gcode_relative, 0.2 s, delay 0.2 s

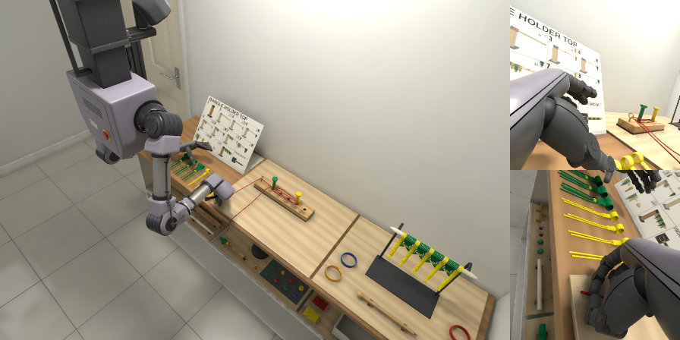R 263 -255 807, 0 0 -100, 58 82 0, 0, tips 16 37 109, 21 50 110, 5 44 65, -12 42 58, -28 40 52. L 378 -13 897, 3 -93 -36, -86 16 -48, 96, tips 15 12 123, 26 -105 124, 5 -106 125, -16 -106 122, -40 -102 103. Base. Camera -446 -991 2012, 58 43 -69, 65 -76 7

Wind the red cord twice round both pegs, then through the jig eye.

T1 G91 G1 X-2.4 Y0.0 Z0.1 A-0.2 B-0.4 C0.6 S0.5
